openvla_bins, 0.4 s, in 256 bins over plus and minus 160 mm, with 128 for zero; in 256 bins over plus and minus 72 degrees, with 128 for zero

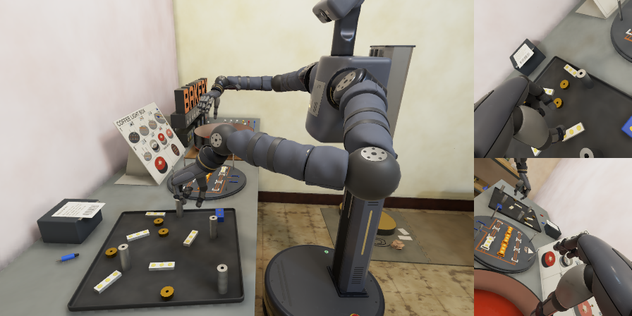R -128 -213 1327, -15 99 -5, -30 -9 -95, 96, tips 15 -12 123, 21 106 124, 4 106 125, -13 107 122, -28 104 102. L -126 120 747, -1 92 38, 96 12 -25, 16, tips 15 -25 124, 15 -68 125, 6 -44 74, -10 -40 66, -22 -39 59. Base. Camera 504, 0 -93 -37

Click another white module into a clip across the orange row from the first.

128 128 128 128 128 128 255 128 128 128 128 128 128 128 128 128 128 128 128 128 128 128 126 167 129 128 129 129 41 128 128 128 128 128 128 128 128 128 128 128 128 128 128 128 128 128 128
